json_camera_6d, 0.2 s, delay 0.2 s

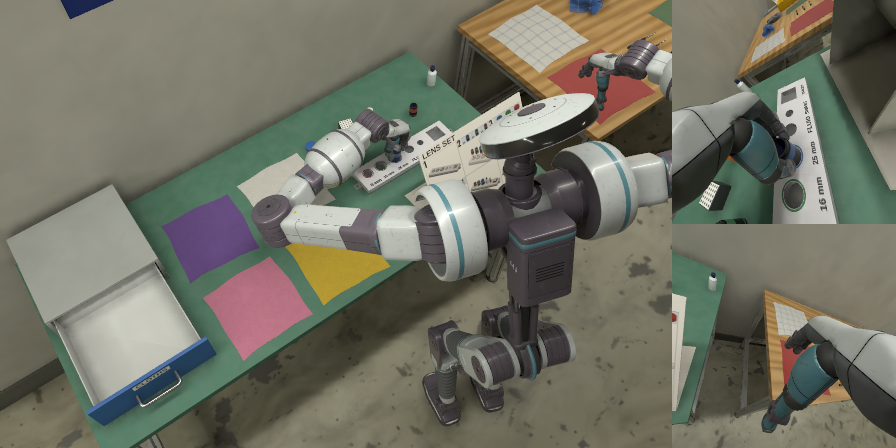R 811 -427 1953, 5 54 84, -14 -83 54, 119, tips 21 -14 152, 30 130 154, 6 130 155. L 207 -253 2130, 4 53 85, -62 68 -39, 34, tips 21 -30 153, 29 -84 155, 6 -84 155. Base. Camera 1742, -5 -53 -85
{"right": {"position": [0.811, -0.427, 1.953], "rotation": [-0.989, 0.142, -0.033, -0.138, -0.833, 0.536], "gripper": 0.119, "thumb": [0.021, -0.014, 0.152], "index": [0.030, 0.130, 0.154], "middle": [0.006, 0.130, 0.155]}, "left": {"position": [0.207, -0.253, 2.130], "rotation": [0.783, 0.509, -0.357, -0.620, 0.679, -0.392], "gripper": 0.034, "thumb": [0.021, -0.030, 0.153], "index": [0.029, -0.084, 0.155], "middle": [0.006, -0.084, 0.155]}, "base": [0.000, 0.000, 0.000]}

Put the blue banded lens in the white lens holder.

{"right": {"position": [0.811, -0.427, 1.953], "rotation": [-0.989, 0.142, -0.033, -0.138, -0.833, 0.536], "gripper": 0.119, "thumb": [0.021, -0.014, 0.152], "index": [0.030, 0.130, 0.154], "middle": [0.006, 0.130, 0.155]}, "left": {"position": [0.207, -0.250, 2.136], "rotation": [0.783, 0.509, -0.356, -0.620, 0.679, -0.392], "gripper": 0.019, "thumb": [0.022, -0.048, 0.148], "index": [0.029, -0.072, 0.152], "middle": [0.006, -0.077, 0.152]}, "base": [0.000, 0.000, 0.000]}
